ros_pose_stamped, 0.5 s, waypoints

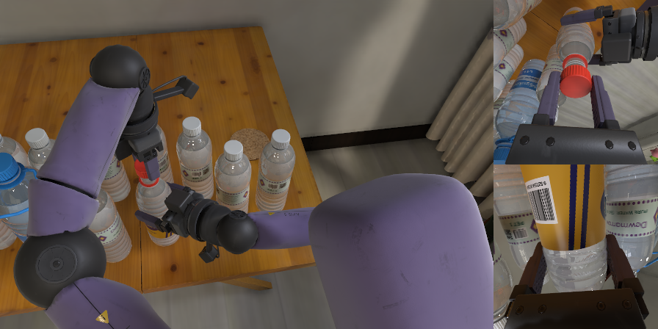R 442 243 833, 61 73 -30, -77 64 0, 61. L 441 241 946, 0 0 -100, -87 -50 0, 33. Camera 65 165 1431, 58 -13 -80, -17 -98 4
right_pose: {position: {x: 0.4419, y: 0.2429, z: 0.8332}, orientation: {x: -0.340, y: 0.732, z: 0.251, w: 0.534}}
right_gripper: {position: 0.0607}
left_pose: {position: {x: 0.4409, y: 0.2406, z: 0.9464}, orientation: {x: -0.866, y: 0.501, z: 0.002, w: 0.001}}
left_gripper: {position: 0.0325}

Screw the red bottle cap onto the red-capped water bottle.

right_pose: {position: {x: 0.4418, y: 0.2430, z: 0.8329}, orientation: {x: -0.340, y: 0.732, z: 0.252, w: 0.533}}
right_gripper: {position: 0.0545}
left_pose: {position: {x: 0.4406, y: 0.2410, z: 0.9413}, orientation: {x: -0.866, y: 0.500, z: 0.002, w: 0.001}}
left_gripper: {position: 0.0228}
